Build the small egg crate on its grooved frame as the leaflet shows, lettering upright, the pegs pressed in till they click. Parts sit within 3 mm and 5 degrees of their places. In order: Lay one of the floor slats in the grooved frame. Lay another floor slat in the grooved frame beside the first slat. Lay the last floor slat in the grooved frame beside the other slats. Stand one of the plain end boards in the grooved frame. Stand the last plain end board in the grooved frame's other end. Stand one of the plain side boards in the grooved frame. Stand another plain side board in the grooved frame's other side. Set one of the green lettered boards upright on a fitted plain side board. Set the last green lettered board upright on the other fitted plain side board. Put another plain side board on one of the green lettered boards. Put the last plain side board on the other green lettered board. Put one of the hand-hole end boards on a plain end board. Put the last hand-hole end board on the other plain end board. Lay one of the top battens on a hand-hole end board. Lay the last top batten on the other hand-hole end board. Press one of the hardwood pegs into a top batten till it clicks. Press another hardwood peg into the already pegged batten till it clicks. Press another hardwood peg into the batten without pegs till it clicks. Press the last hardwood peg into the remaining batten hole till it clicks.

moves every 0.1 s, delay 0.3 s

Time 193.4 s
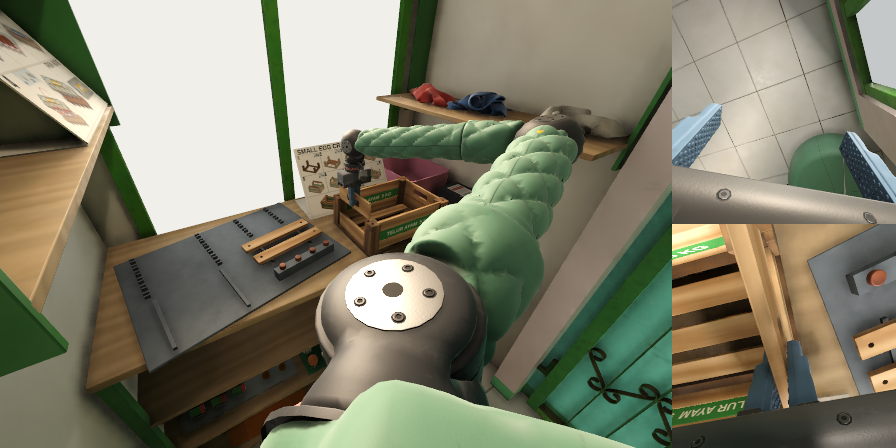C534 R520630464503600496413500451008e608547382 L369657144489598486507514599110e436592043 E428534

R501501499503500502500
R501501498503500502500
R501500498
hold
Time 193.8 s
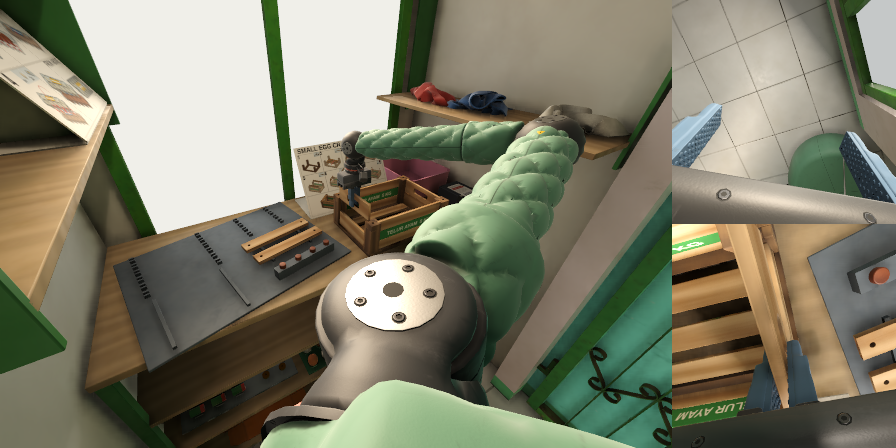C534 R520631464502600498413500451008e609548381 L369656144489598486507514599110e436591042 E428534

hold
hold
R499509498501500500500
R498521497
R498525497
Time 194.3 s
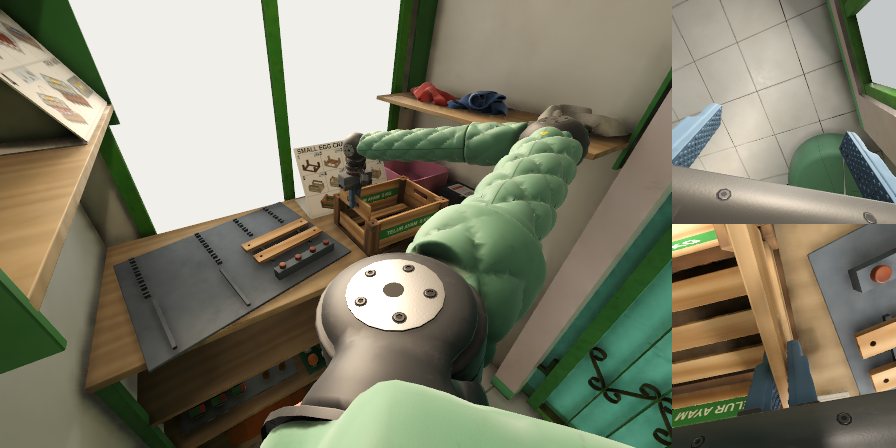C534 R520631464500600500413500451008e610548380 L369656144489598486507514599110e436592042 E428534

R499522498e494506506
R499516498
R499510498500500500514
R499504498
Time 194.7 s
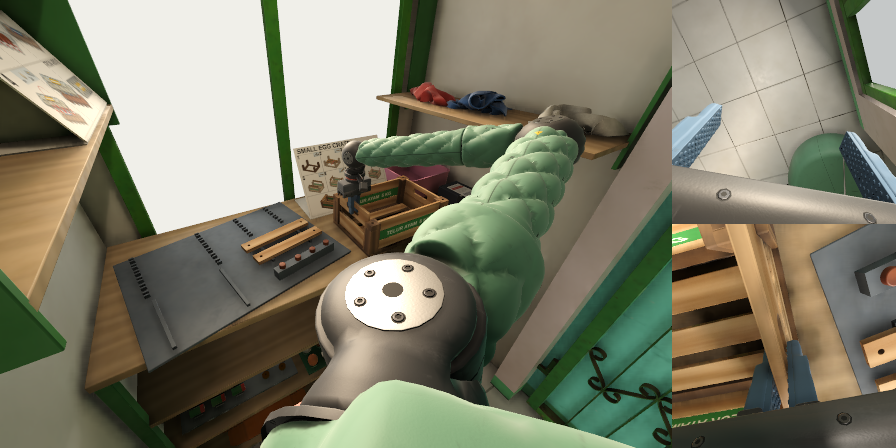C534 R520639463501600500413501451008e608548382 L369656145489598486507514599110e436592043 E428534

hold
hold
hold
hold
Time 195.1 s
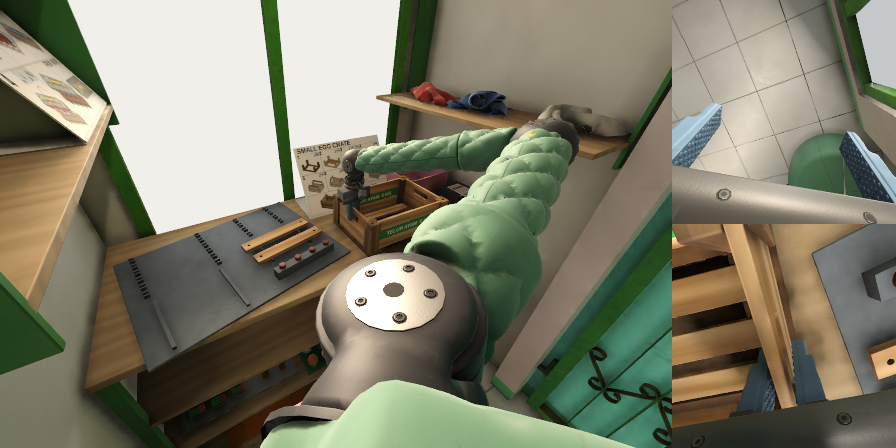C534 R519645463500600500413500451023e607549383 L369657144489598486507514599110e436592042 E428534

hold
R501484499
R500468498500500501540
R496456497500497501500e506499495
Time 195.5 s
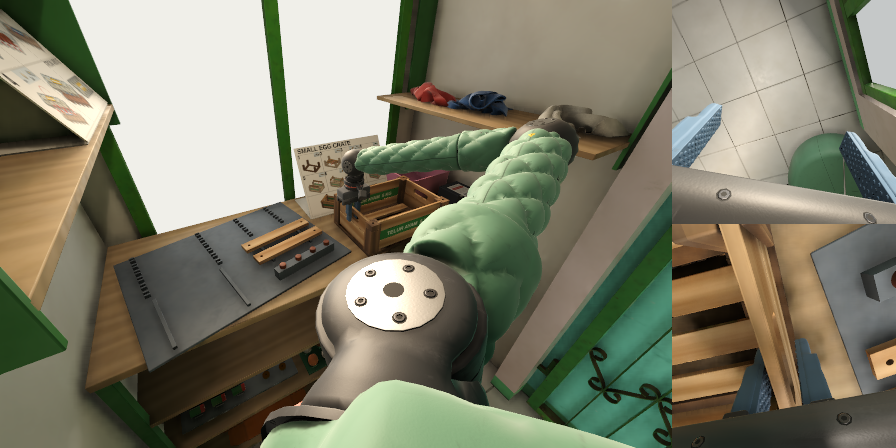C534 R519645463501600500413501451022e607549383 L369657144489598486507514599110e436591042 E428534

R491454495500493500500
R482465493500487500500
R475481492500482500500
R472490492500478500500
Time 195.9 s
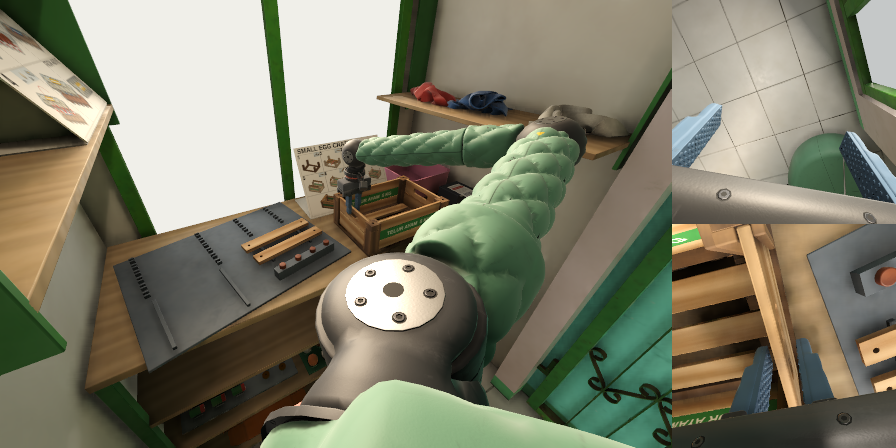C534 R519636463500600500413500451024e610549380 L369657144489598486507514599110e437591042 E428534

R475494491500478499500e489504510
R477495491500478500500
R478496491500478500500
R478497492500478500500
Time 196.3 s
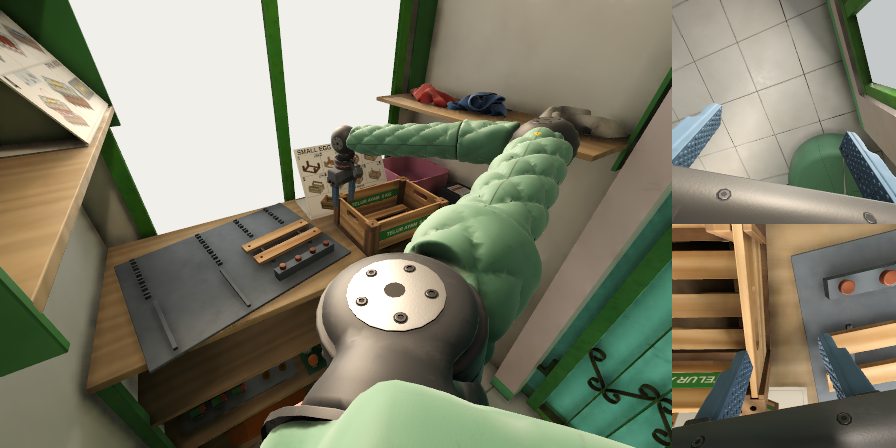C534 R510625461500600500425500434062e607549384 L369658145489598486507514599110e436592043 E428534

R478498492500478500500
R478498492500478500500
R479498492500479500500e487505510
R479498492500478501500e488505509
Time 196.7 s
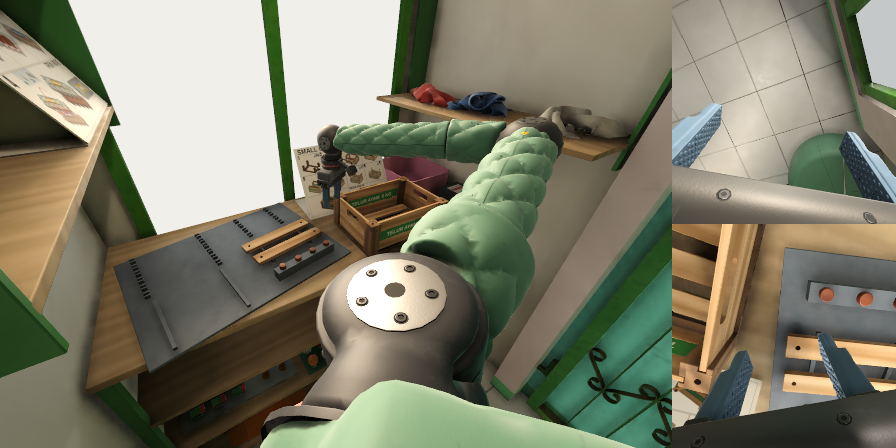C534 R500624457500600500451500413062e602550387 L369657144489598486507514599110e437592042 E428534

R480498492500478501500e488505509
R479498492500478500500
R479498492500479500500
R479499492500479500500
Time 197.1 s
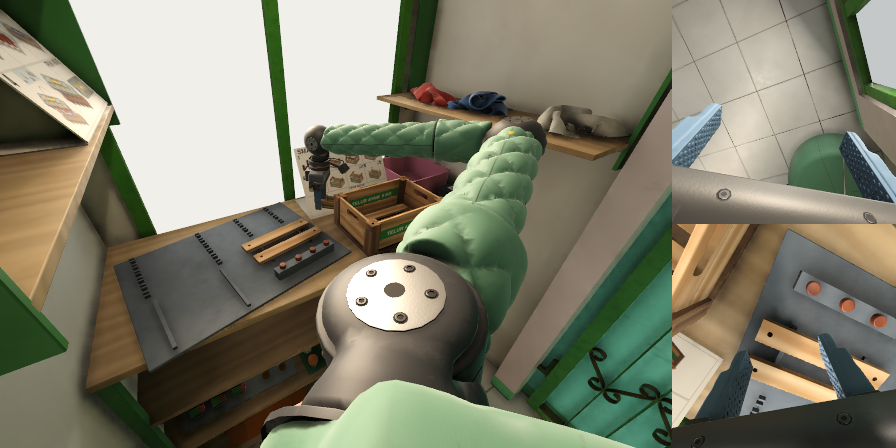C534 R490623454500600500486500401062e598550391 L370657144489598486507514599110e437592042 E428534

R477499491500478500500
R477500491501478500500
R477502492501478501500
R476505492500479501500
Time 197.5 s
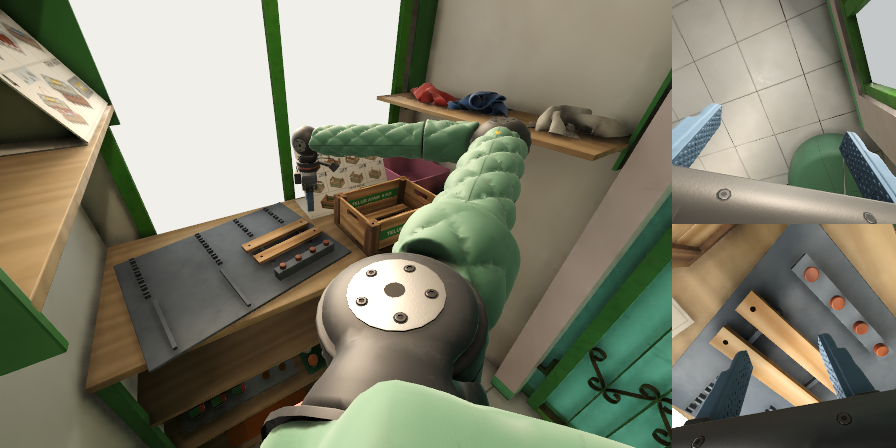C534 R480623452500600500519500402062e592552395 L369657144489598486507514599110e437592042 E428534

R476509492500481500500
R478516492500484500500
R483521493500488500500e482508510
R491520495500493500500
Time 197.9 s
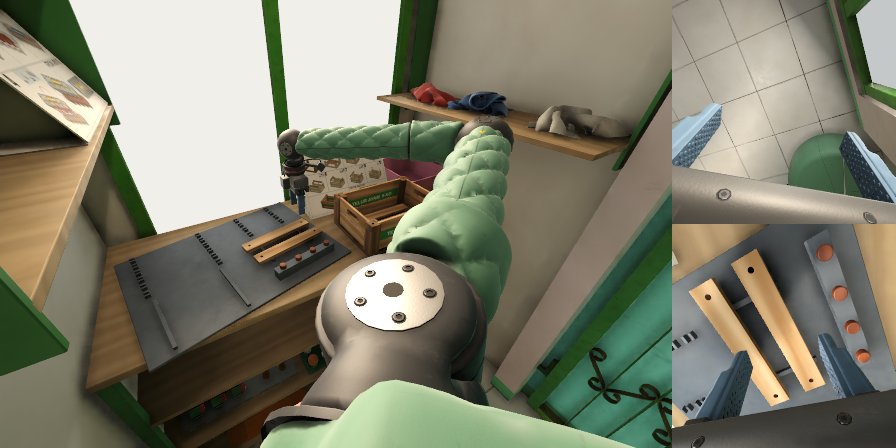C534 R472625449500600500546500411062e585552399 L370657144489598486507514599110e437591042 E428534

R496515497500497500500
R500508498
hold
R501498499
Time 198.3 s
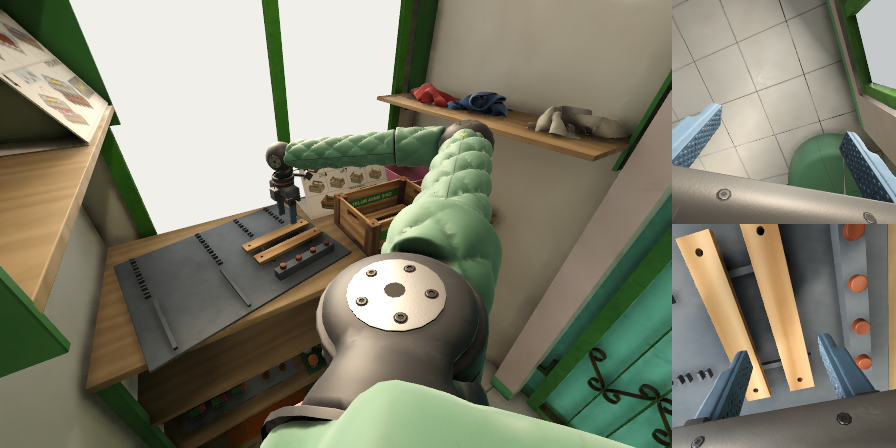C534 R463634446500600500565500424062e579555403 L370657144489598486507514599110e437592042 E428534

hold
R501501499
R501515499
R501531499
R500539500
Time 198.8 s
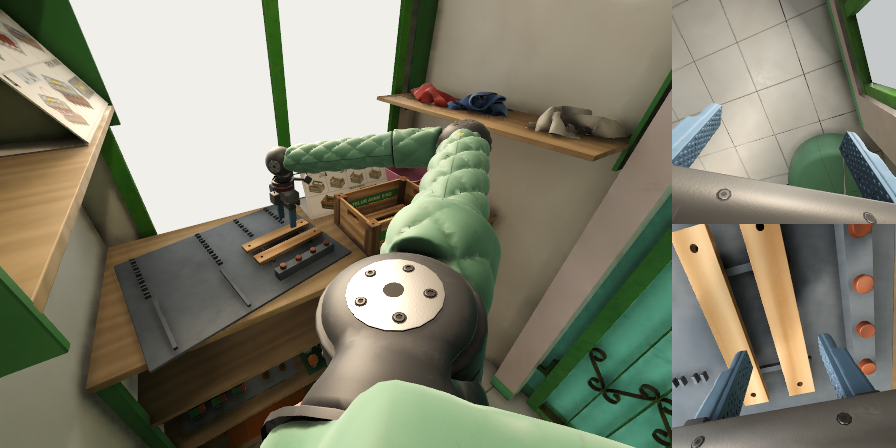C534 R462637446500600500566499424062e578555403 L370657144489598486507514599110e437592042 E428534

R500540499501499501500
R501534498
R502527498
R501517499
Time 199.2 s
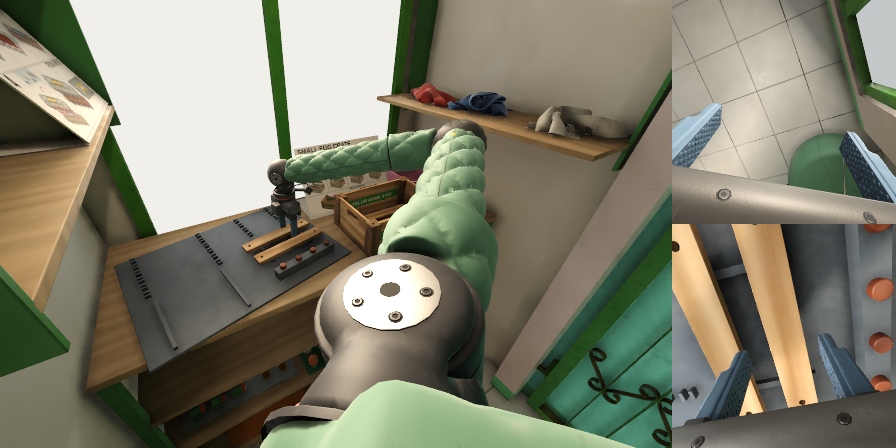C534 R462649446501600500566499424062e575555405 L370657145489598486507514599110e437592042 E428534

R500509499
R500503499
hold
hold
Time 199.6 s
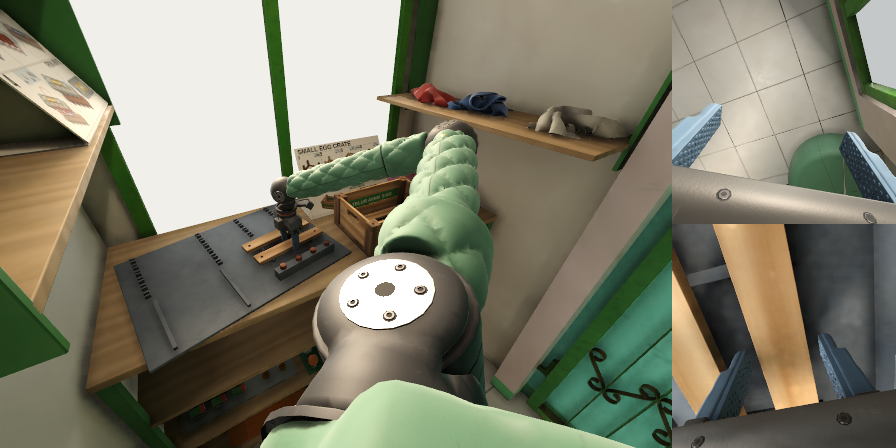C534 R462662446500600500566500425062e572556406 L370657144489598486507514599110e437591042 E428534

R501497499500500500460
R501498499500500500460
R501499499500500500460
R500499499500500500490
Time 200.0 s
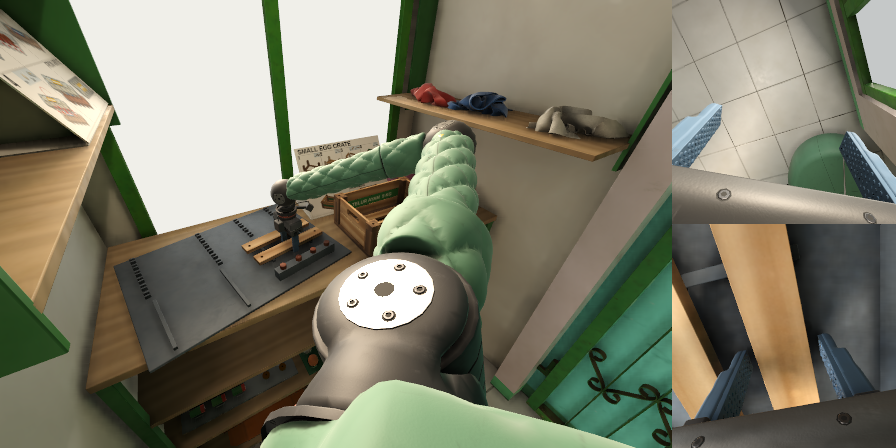C534 R462663446500600500566500425062e571556406 L370657144489598486507514599110e437591042 E428534

R500499499500500500490
R500499499500500500490
R501499499
hold
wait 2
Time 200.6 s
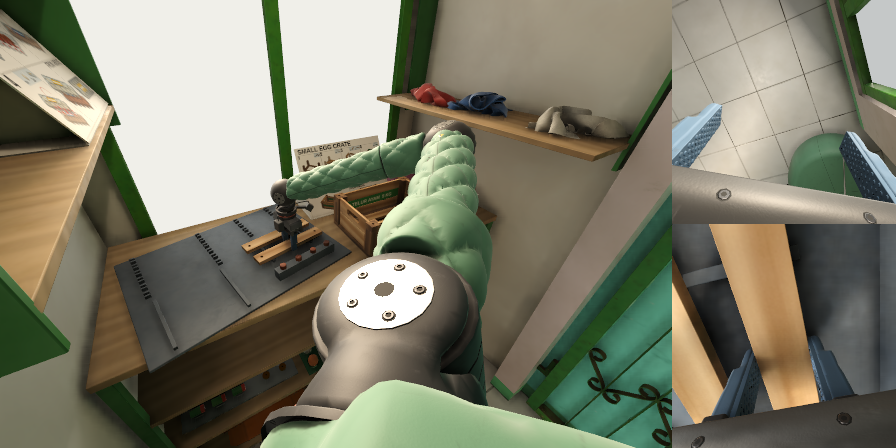C534 R462663446500600500566500425043e571556407 L370657145489598486507514599110e437592042 E428534

hold
R501487499
R501473499e508500497
R502459499500501500500e512500495
R504450500
R511443502500503500500
R520441505500507500500
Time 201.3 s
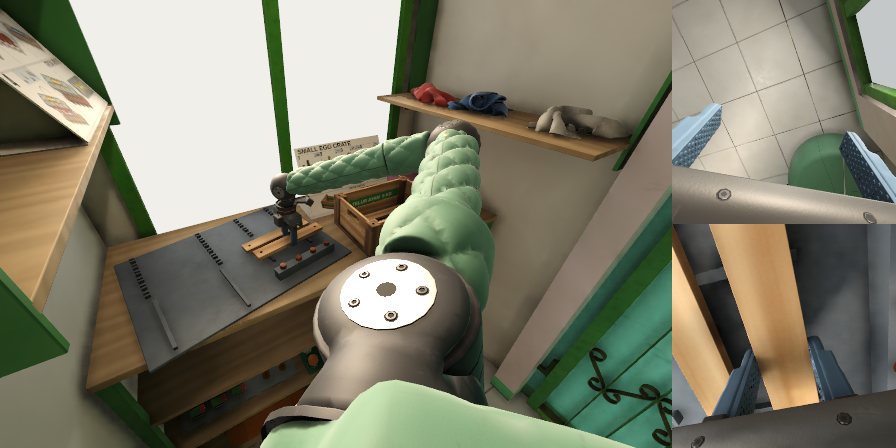C534 R463658446500600500566500425043e573556405 L370657144489598486507514599110e437591042 E428534

R534448511500512500500e528496485
R545461515500515500500
R552476517500519500500
R555488517500522499500
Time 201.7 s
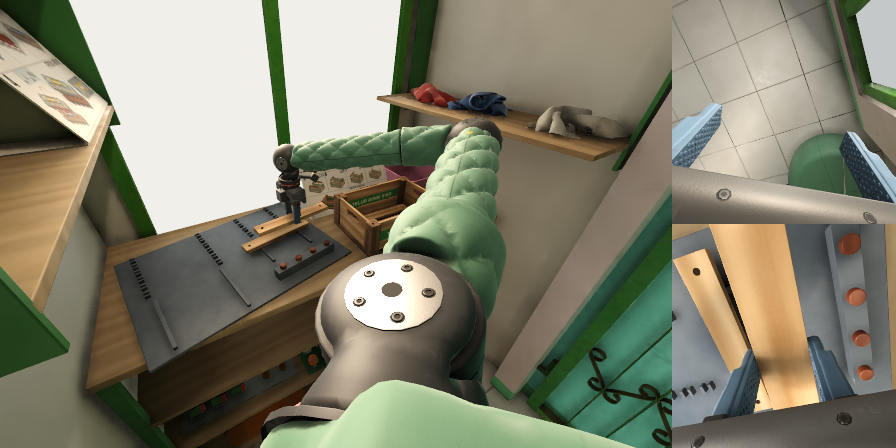C534 R469632448500600500560501420043e582554401 L370657144489598486507514599110e437591042 E428534

R553495517500522500500e525496482
R550497517500522500500e524498482
R548498516500522500500e520497484
R549498515500522500500e520495483
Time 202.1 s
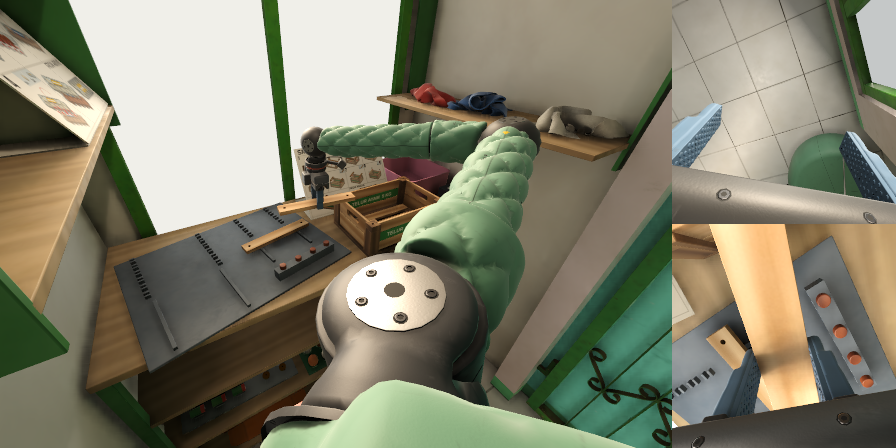C534 R491624456500600500534500406043e596551392 L370657144489598486507514599110e437592042 E428534

R548498515500521500500e518495484
R547498515500522499500e516496485
R547498515500522499500e514499487
R546498515500522500500
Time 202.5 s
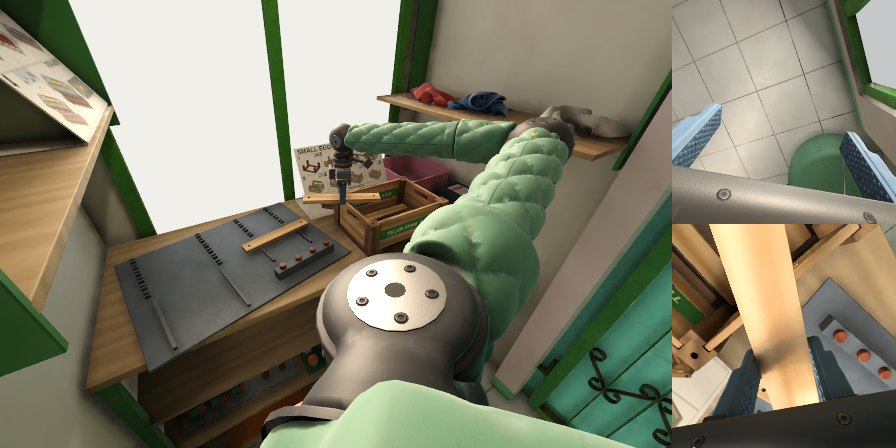C534 R512624463499600500502500400043e606549384 L369657144489598486507514599110e437592042 E428534

R546498515501522500500
R548499515501522500500
R547497514500521500500
R548497515500522500500e509499490
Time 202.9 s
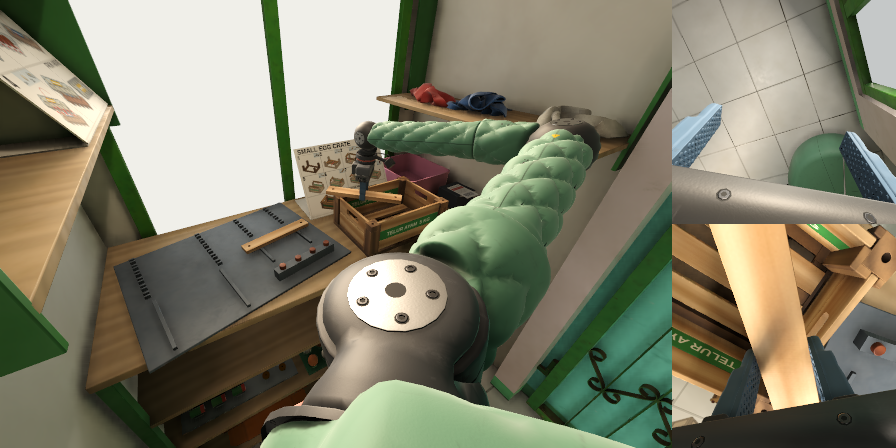C534 R532624470500600500469500405043e613548377 L369657144489598486507514599110e436592042 E428534

R549498516501522500500e507502493
R552498517501521500500e506501494
R554498517500521500500e505499494
R552499516500520500500e503500497
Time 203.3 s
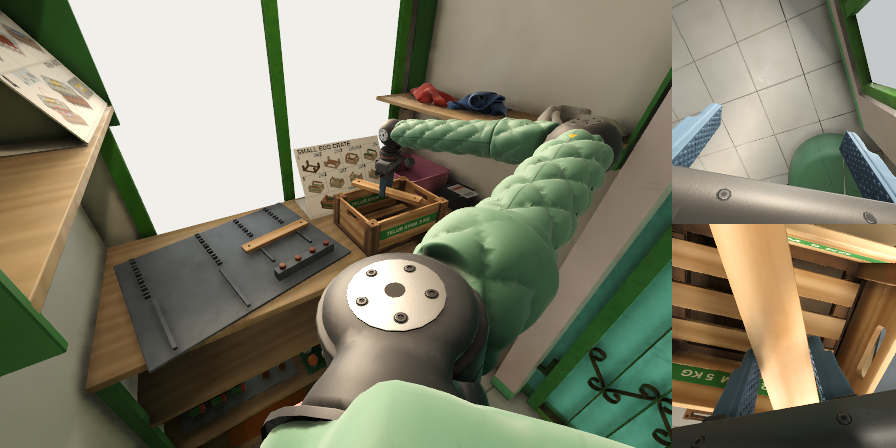C534 R552624477499600500440500420043e618547372 L369657144489598486507514599110e436592043 E428534

R546501514500517499500e502504498
R536502511501512499500e500502501
R526504508501508499500e499503502
R516504504501505500500e499502502
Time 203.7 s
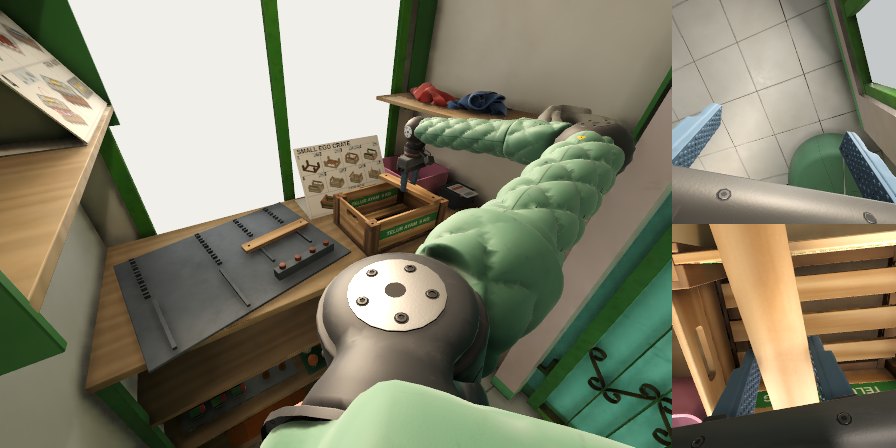C534 R572624484499600500420499440043e620547369 L369657144489598486507514599110e436592043 E428534

R507502501e499502502
Re499500502
hold
hold
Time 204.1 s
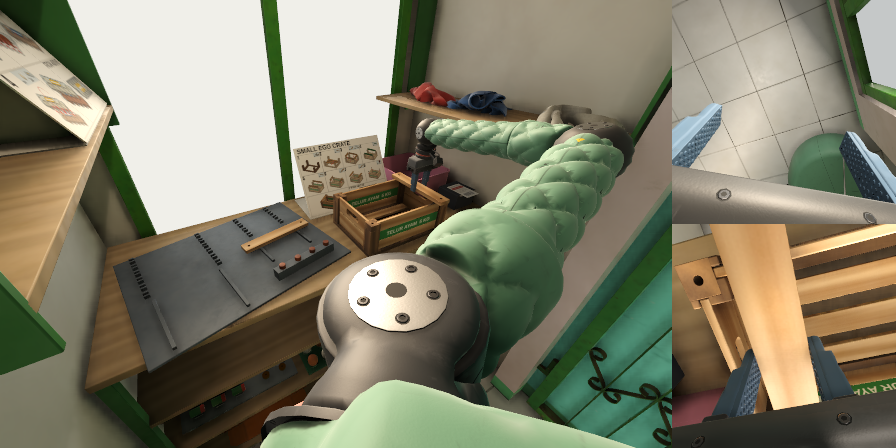C534 R584627488500600500412500452043e620548369 L369657144489598486507514599110e436592042 E428534

hold
hold
R500498499
R499498499500500500500
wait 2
R501498498
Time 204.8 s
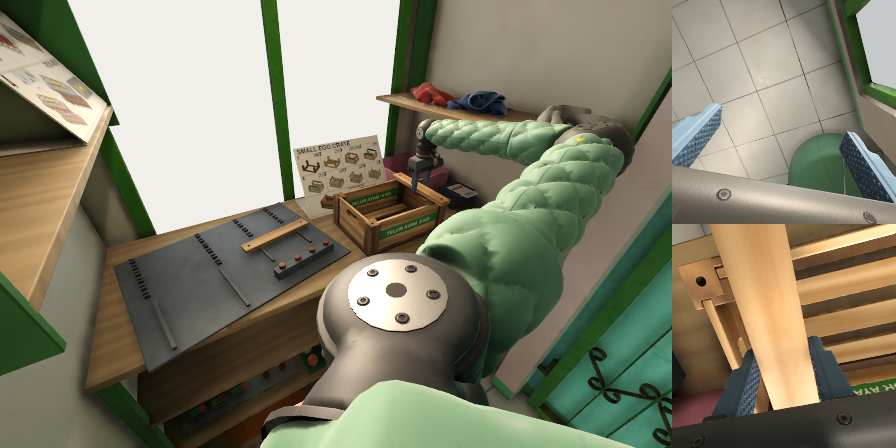C534 R584627488500600501412500452043e620548369 L369657144489598486507514599110e436592043 E428534

hold
R505499506
R512500520
R516502530
R516503532500500499500
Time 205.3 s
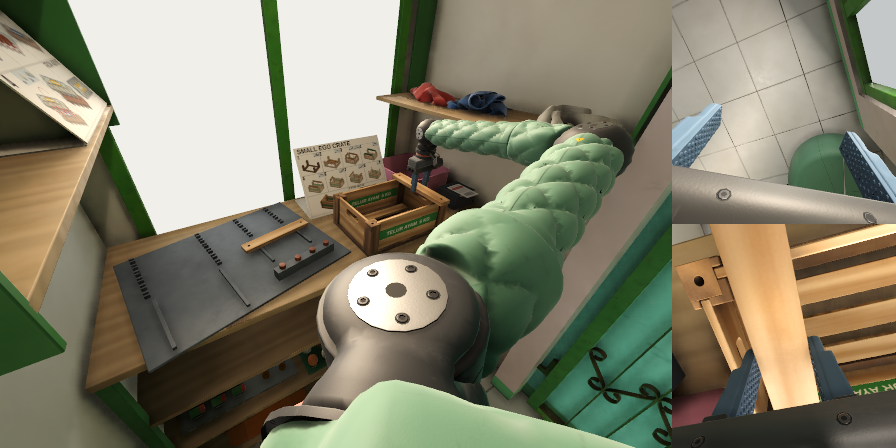C534 R584627488500600500412500452043e620548369 L369657144489598486507514599110e436592043 E428534

R514505526
R510507517
R506508507
R502507501500499500500
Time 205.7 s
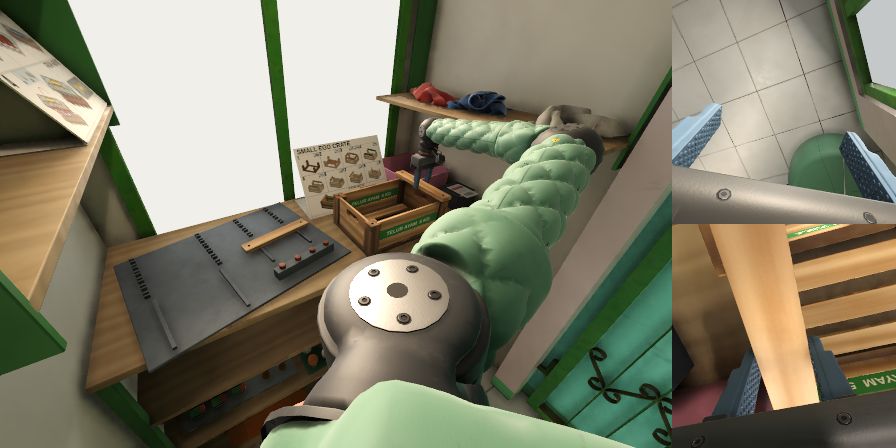C534 R589628499500600500413500452043e613551377 L369657144489598486507514599110e436592043 E428534

R501505499
hold
hold
hold
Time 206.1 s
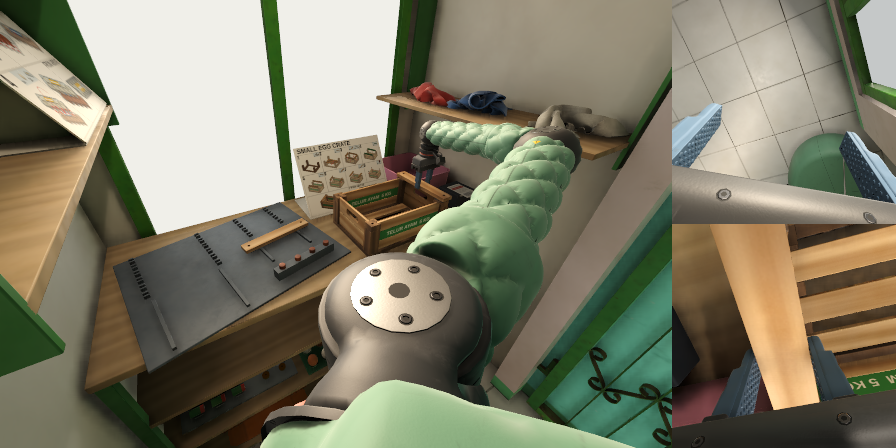C534 R592633504500600500413500451043e609553381 L369657144489598486507514599110e436592042 E428534

R501499498500500500515
hold
hold
R500498499
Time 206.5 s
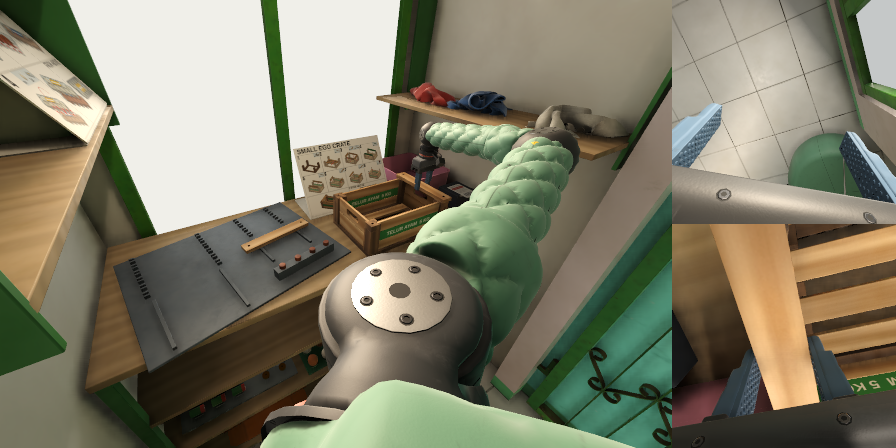C534 R592633504500600500413500451043e609553382 L369657144489598486507514599110e436592042 E428534

R500490499501500498500
R501476499503500495500
R494465496503499495504
R480461492500495500500
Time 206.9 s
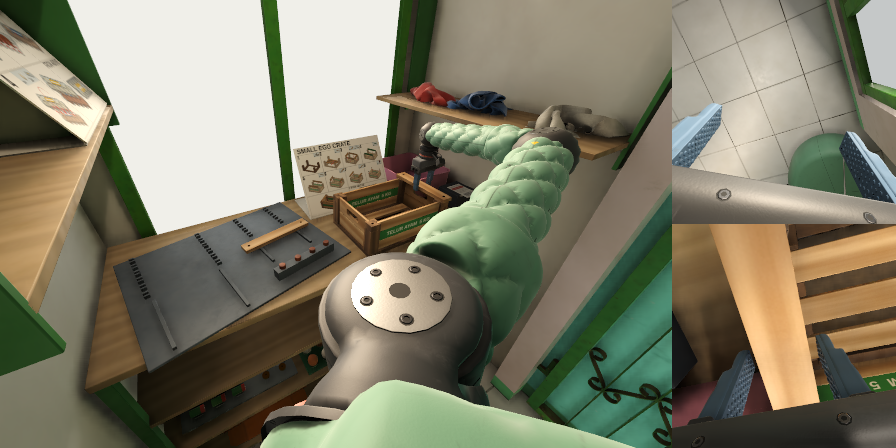C534 R592633504501600500413501451058e609553381 L369657144489598486507514599110e436592042 E428534

R464468488498490503500e501496499
R450481484498485503500
R441491481498482503500
R439496480498480502500
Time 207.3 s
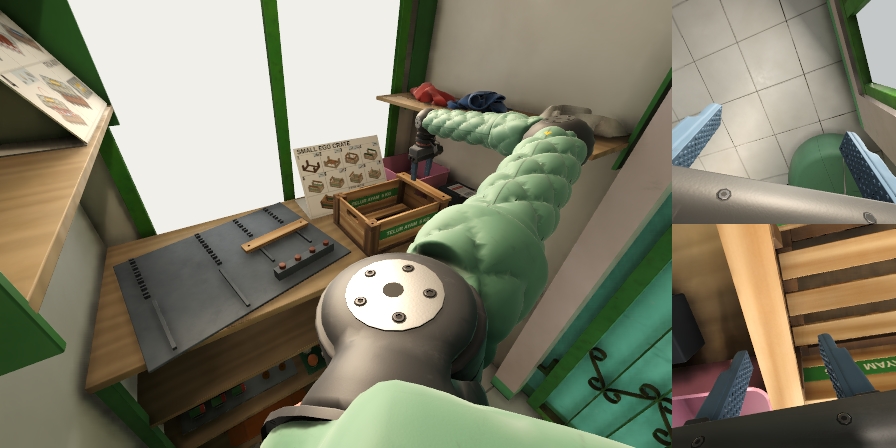C534 R586619502504600502416505447062e611547379 L369657144489598486507514599110e436592043 E428534

R438498480499478502500
R442498481500478501500
R443498481500478501500e490505510
R444498481499478500500e488506511
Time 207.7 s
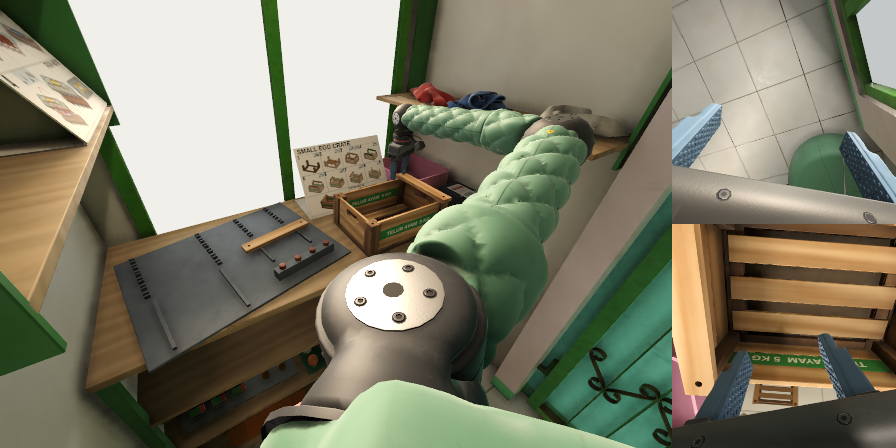C534 R564616495501600500431501428062e611547379 L369657144489598486507515599110e436592043 E428534

R446499482500479500500
R447499482500479501500
R446498482499478501500
R446497482500478500500
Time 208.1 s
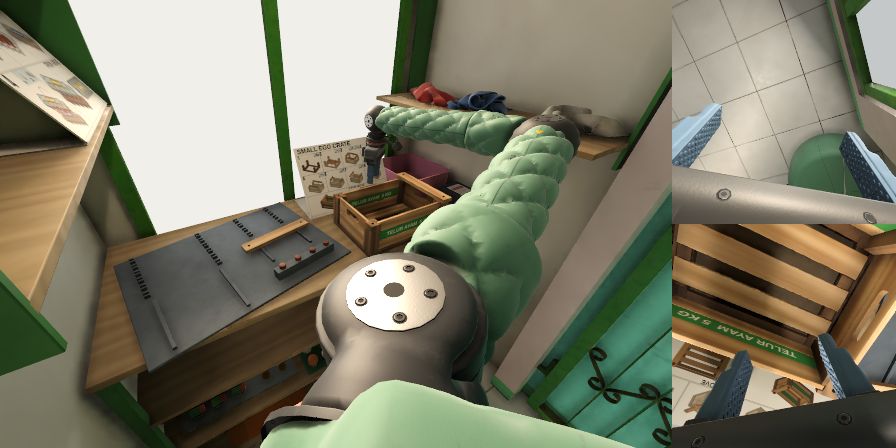C534 R536616487501600500462501408062e607548383 L369657144489598486507514599110e436592042 E428534

R447498483500479500500e480508516
R446499482500478500500
R446498483500478501500
R445498482500478501500
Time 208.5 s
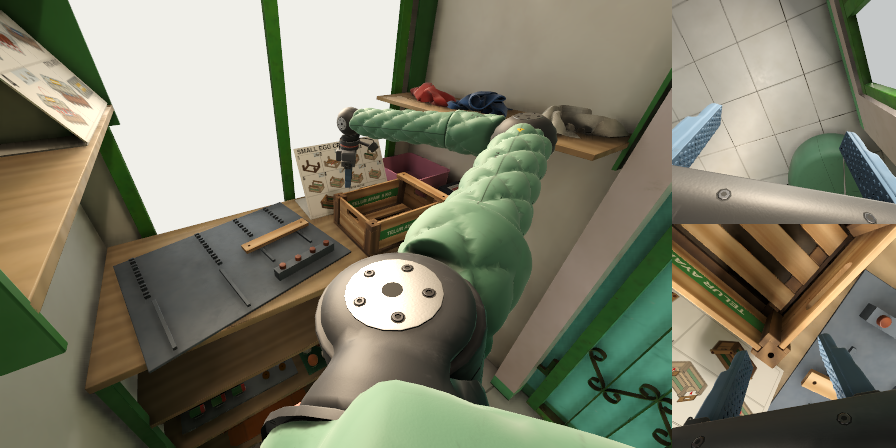C534 R513616480500600500493500400062e600548388 L369657144489598486507514599110e437592042 E428534

R444498481500479500500
R442498480500479500500e466509520
R439499480500478500500e462511521
R440500480500480500500e460510520
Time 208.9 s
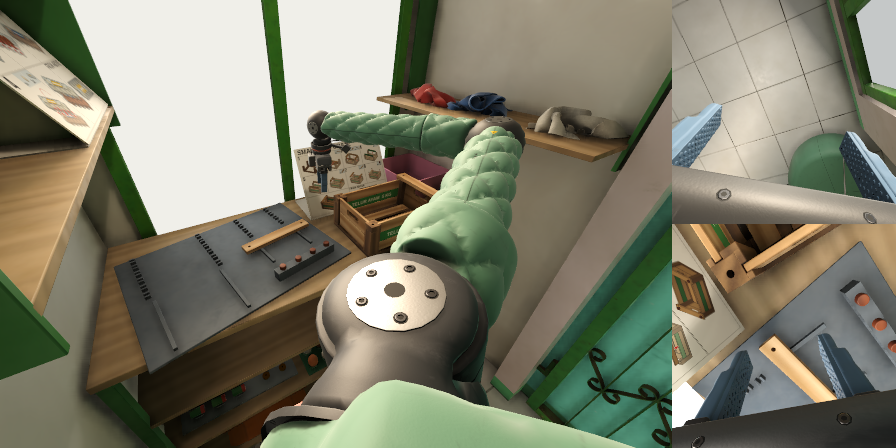C534 R489617473500600500526500403062e591552396 L369658144489598486507514599110e437592042 E428534

R443508481500482501500
R452522484500485500500
R464530487500489500500
R478534492500494501500
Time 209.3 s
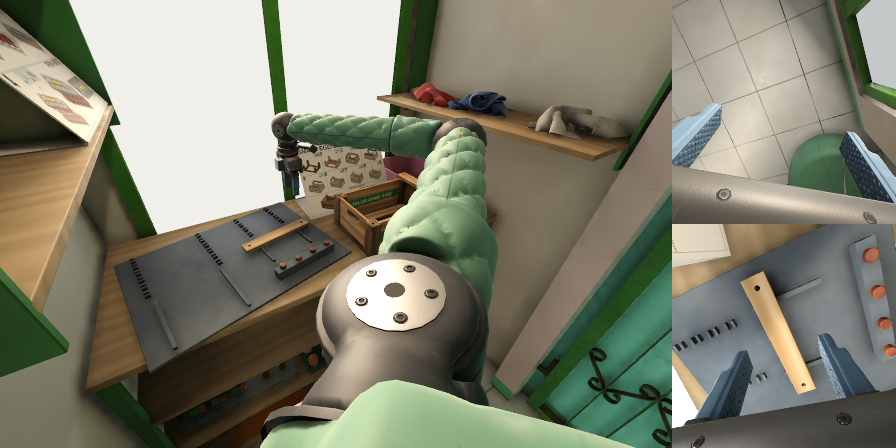C534 R462617465500600500555500416062e575554404 L370657144489598486507515599110e437591042 E428534

R490531495
R497522497
R500512499501500500500
R501503499
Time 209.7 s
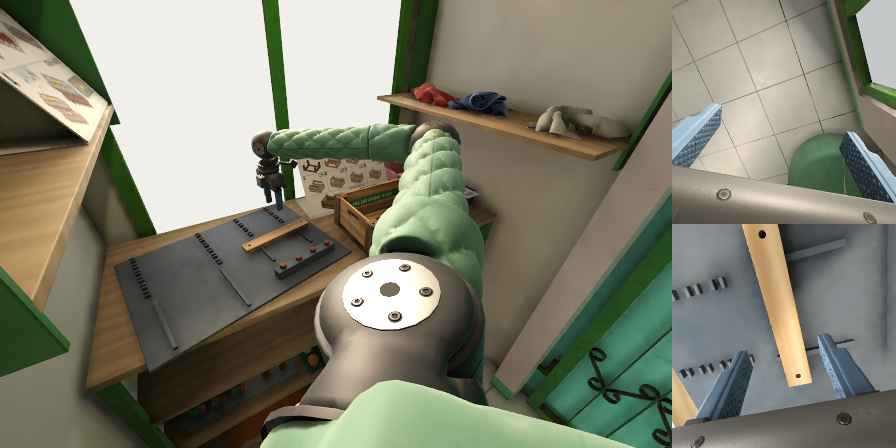C534 R449631461500600500566500425062e564557409 L370657144489598486507514599110e438591042 E428534

hold
hold
hold
hold
